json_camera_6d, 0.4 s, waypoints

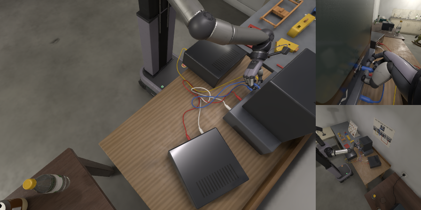R 420 -73 748, 40 81 43, -83 52 -21, 2, tips 12 27 90, 18 46 92, 6 38 53, -8 36 48. Base. Camera 1560, -2 -40 -92
{"arm": {"position": [0.420, -0.073, 0.748], "rotation": [0.392, 0.269, -0.880, -0.829, 0.519, -0.210], "gripper": 0.002, "thumb": [0.012, 0.027, 0.090], "index": [0.018, 0.046, 0.092], "middle": [0.006, 0.038, 0.053], "ring": [-0.008, 0.036, 0.048]}, "base": [0.000, 0.000, 0.000]}

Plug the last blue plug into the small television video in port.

{"arm": {"position": [0.422, -0.071, 0.748], "rotation": [0.391, 0.269, -0.880, -0.828, 0.520, -0.209], "gripper": 0.000, "thumb": [0.016, 0.042, 0.083], "index": [0.019, 0.033, 0.083], "middle": [0.005, 0.038, 0.054], "ring": [-0.008, 0.036, 0.047]}, "base": [0.000, 0.000, 0.000]}
